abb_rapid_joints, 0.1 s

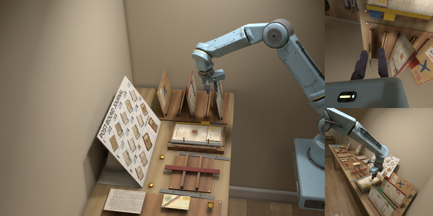R joints 39 42 23 84 -42 78 39, 560 -245 186, -14 -1 -99, 94 32 -14, 26. Torso joints 584. Base. Camera 455 1249 1240, 17 -78 -61, -98 -17 -5
MoveAbsJ [38.5,41.7,22.9,84.0,-42.3,77.5,39.0], vmax, fine, tool0;
g_MoveTo 25.8;
Set_torso [584.5];
Set_base [0.0,0.0,0.0];

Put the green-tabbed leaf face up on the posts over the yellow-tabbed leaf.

MoveAbsJ [39.1,43.4,18.3,79.5,-40.9,81.4,45.6], vmax, fine, tool0;
Set_base [0.0,-0.2,0.0];
